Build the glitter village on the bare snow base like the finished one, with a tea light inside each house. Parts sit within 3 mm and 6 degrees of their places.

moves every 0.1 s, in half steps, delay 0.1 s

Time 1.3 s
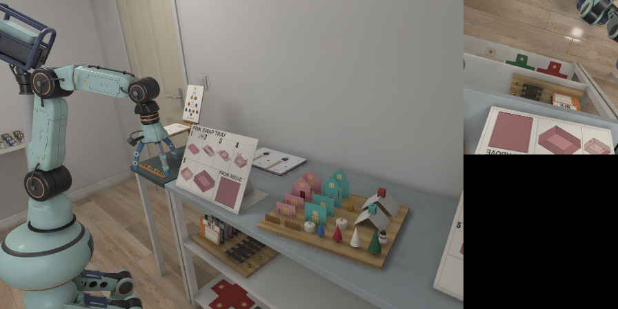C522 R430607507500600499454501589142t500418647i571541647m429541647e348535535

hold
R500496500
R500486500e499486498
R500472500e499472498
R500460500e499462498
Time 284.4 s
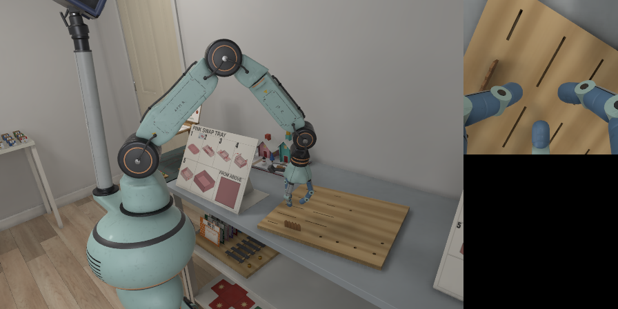C522 R541653505486598511562500578039t500472646i523513647m476514646e493526497

R486524446501498502500
R493532473
R499524490
hold
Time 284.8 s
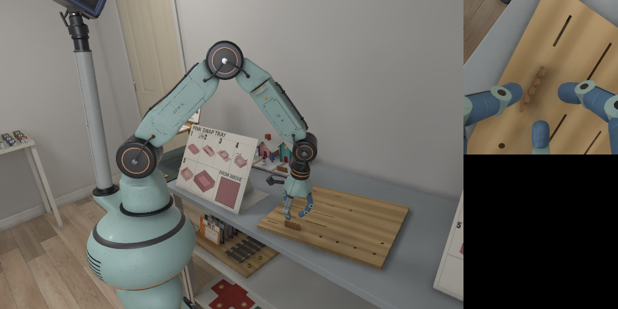C522 R538658493484598513561500579039t500472646i523513647m476514646e496528490

hold
hold
R500520500t500504500i496498500m504498500
R500538500
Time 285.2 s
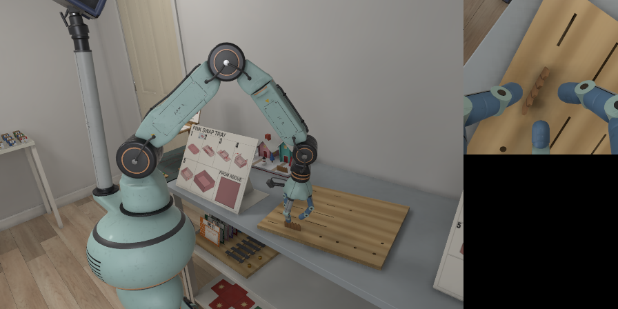C522 R538659493484598512561500579038t500473646i523513647m476514646e496528490

R500540500t500504500i496498500m504498500
R500530500t500504500i496498500m504498500
R498516501t500504500i496498500m504498500
Rt500504500i496497500m504498500
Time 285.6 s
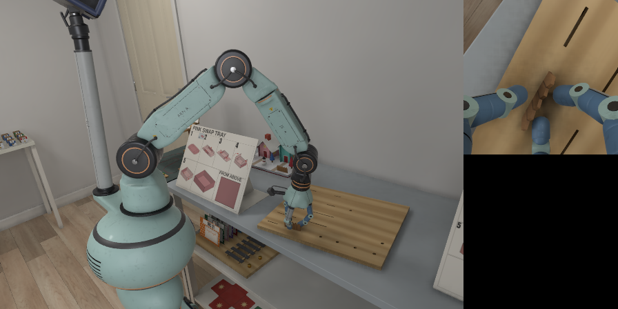C522 R538667493484598512561500579027t500478646i518511647m481511646e500533490

R500500500t500504500i496497500m504498500
Rt500504500i496497500m504497500
Rt500504500i495498500m504497500
Rt500504500i495498500m504497500
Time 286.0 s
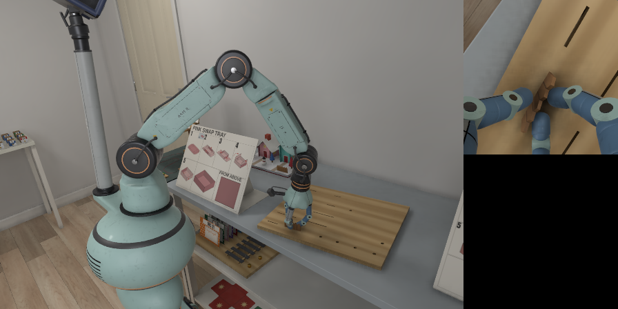C522 R538667493484598512561500579016t500483646i514507647m486508646e500533490

Rt500504500i495498500m504498500
Rt500504500i495497500m504498500
Rt500504500i495497500m504498500
Ri495497499m504497500
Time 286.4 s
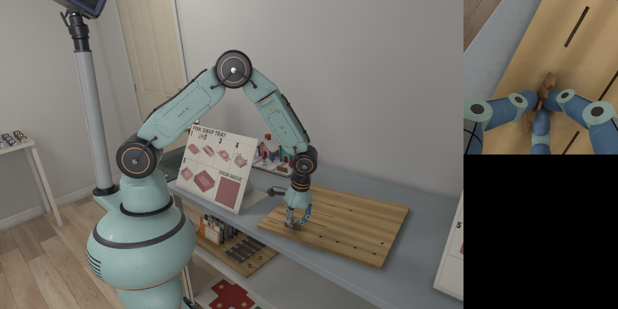C522 R538667493484598512561500579006t500488647i508505647m490506647e500533490

Rt500499500i500499499m505497500
R500498500m505497500
R500488500t500506497i493495496m505497496
R500476500t500511495i487493493m509494492
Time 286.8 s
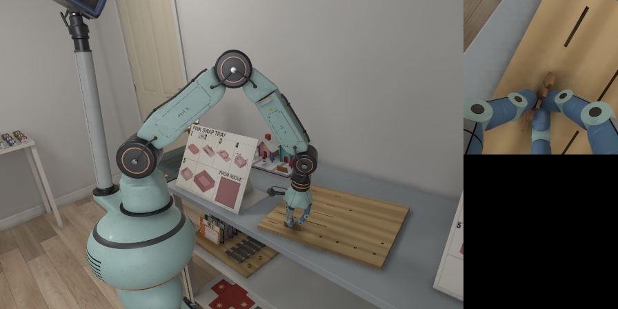C522 R538667493484598512561500579004t500487647i508504647m494504648e500533490

R500464500t500513494i484491490m513492490
R500460500
R500474500i486491491
R500490500
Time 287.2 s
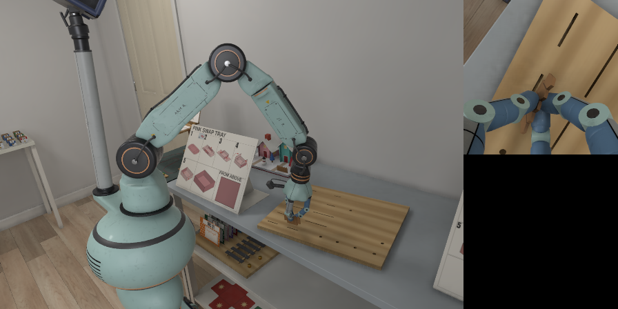C522 R538659493484598512561500579000t500490646i505504646m494504646e497529490

hold
hold
R504492524
R506486551501500502500
R508488580
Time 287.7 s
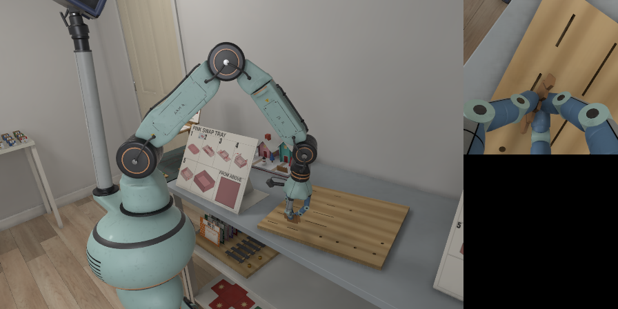C522 R538658494484598512561500579000t500490646i505504646m494504646e496528491

R509494596500502500500
R510498604500504500500
R510500606
R508502607501502502500
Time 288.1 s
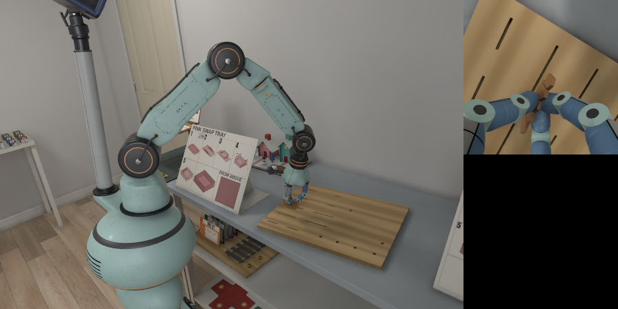C522 R540656514484598512562501578000t500490646i505504646m494504646e495529501

R506504608
R502502607502502499500
R498502606502502499500
R492502608503502501500
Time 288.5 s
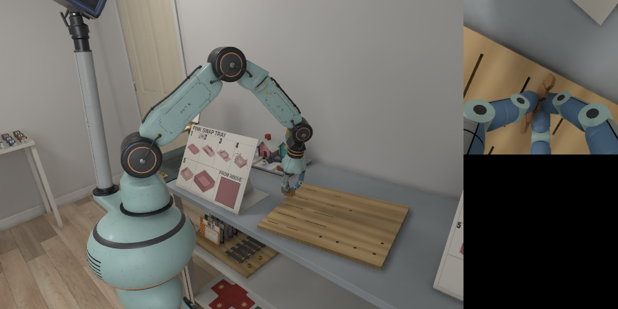C522 R542657537483598512563501577000t500490646i505504646m494504646e495533513

R489502605
R482502605502502499500
R479502606502504499500
R476504603
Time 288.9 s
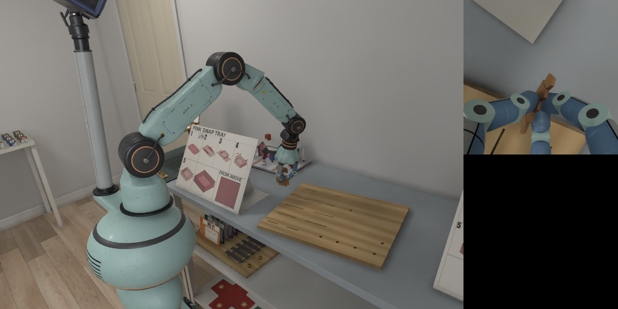C522 R539657561483598513564501577000t500490646i505504646m494504646e493537524

R472502604501502502500
R467502604501502502500
R466502600
R462502601502502499500
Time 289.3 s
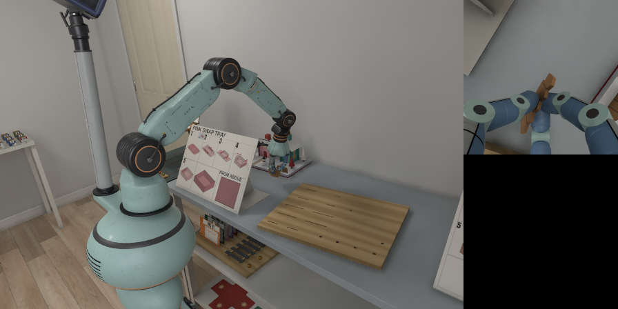C522 R533658584482598513566502575000t500490646i505504646m494504646e489543536

R460502602
R457502599503502501500
R457502597501502502500
R455502599501504502500
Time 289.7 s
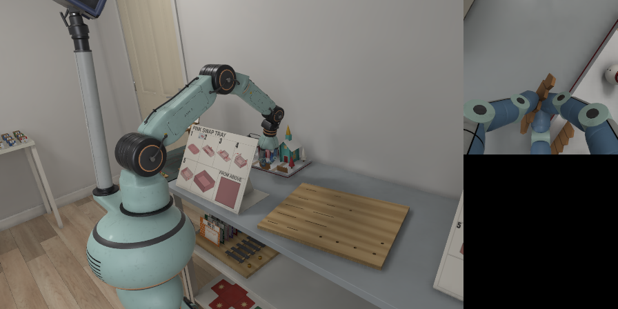C522 R525658606483598514567502574000t500490646i505504646m494504646e485549546

R455504599
R457504599502502499500
R457506597502502499500
R458510590
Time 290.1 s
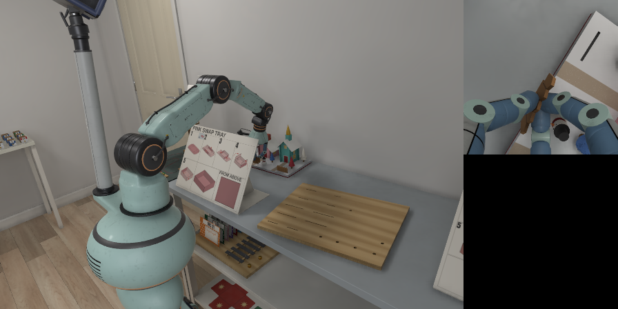C522 R516659627482597514568502573000t500490646i505504646m494504646e479560557

R465514579503502501500
R478522554
R491524524
R496516508
